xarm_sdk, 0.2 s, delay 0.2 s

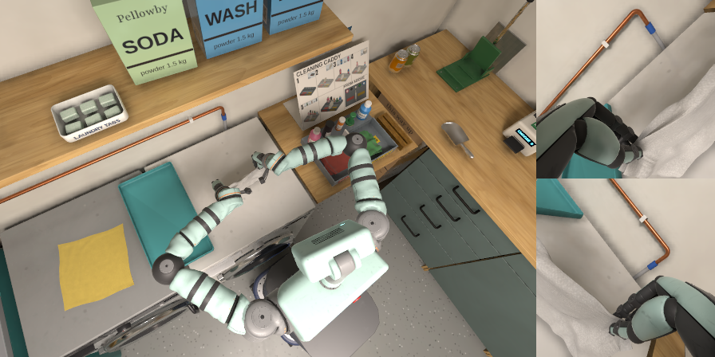R 548 -110 127, 3 0 -100, 100 4 3, 0, tips 13 30 105, 19 41 105, 3 38 105. L 540 82 126, 4 0 -100, -100 -5 -4, 0, tips 13 -28 105, 18 -41 105, 4 -40 106. Base. Camera 133 211 1234, 29 -27 -92, -60 -80 4
right.set_servo_cartesian([548.0, -109.6, 127.0, 178.1, -0.2, 92.4])
right.set_gripper_position(0)
right.move_thumb(12.9, 30.3, 105.3)
right.move_index(19.1, 40.6, 105.0)
right.move_middle(2.5, 38.2, 105.4)
left.set_servo_cartesian([540.2, 81.6, 126.4, -177.8, 0.0, -87.3])
left.set_gripper_position(0)
left.move_thumb(12.6, -27.9, 105.1)
left.move_index(17.9, -40.5, 104.9)
left.move_middle(4.2, -39.8, 106.1)
base.move(0.0, 0.0, 0.0)

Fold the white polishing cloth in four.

right.set_servo_cartesian([533.5, -111.1, 111.4, 176.4, -0.4, 92.4])
right.move_thumb(13.2, 44.1, 100.9)
right.move_index(16.9, 32.2, 101.2)
right.move_middle(3.5, 34.2, 103.3)
left.set_servo_cartesian([525.4, 82.2, 110.4, -176.5, 0.0, -87.3])
left.move_thumb(13.2, -40.8, 101.5)
left.move_index(17.0, -33.9, 102.1)
left.move_middle(4.2, -34.4, 103.1)
base.move(0.0, -0.2, 0.0)
